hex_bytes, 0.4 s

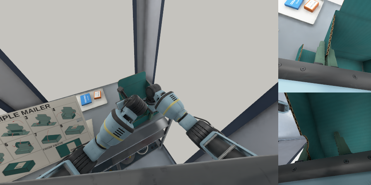R 60 580 402, -11 98 -15, -56 6 82, 45. L -104 448 415, -45 60 67, 82 -1 57, 3. Base. Head -5 42. Camera 598, 0 67 74, 100 0 0

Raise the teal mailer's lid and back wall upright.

8008008008008008009827FA807806800800800F58800800800800800
